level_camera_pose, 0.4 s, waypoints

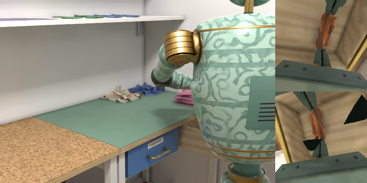R 480 552 1532, -5 94 -33, -76 18 63, 2. L 407 551 1442, 14 98 -12, 75 -18 -64, 4. Base. Camera 1312, 0 24 97, 100 0 0
R620638633495594467424518563002 L602638611514598488575482436004 B500500500

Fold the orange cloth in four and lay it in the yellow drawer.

R620638634494594467424518563000 L601638611513599489575483436006
